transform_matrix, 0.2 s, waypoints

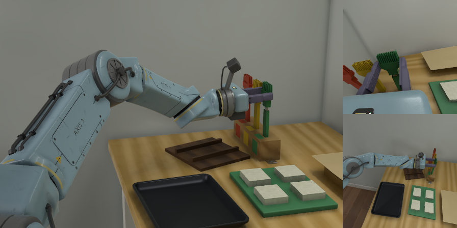R 849 -156 159, 58 -82 6, -82 -58 -1, 42. Camera -421 -431 528, 88 36 -31, 37 -93 -1
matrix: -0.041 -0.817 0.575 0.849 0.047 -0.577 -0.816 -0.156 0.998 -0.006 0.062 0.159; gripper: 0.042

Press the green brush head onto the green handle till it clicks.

matrix: -0.040 -0.818 0.575 0.849 0.048 -0.576 -0.816 -0.156 0.998 -0.006 0.062 0.151; gripper: 0.032
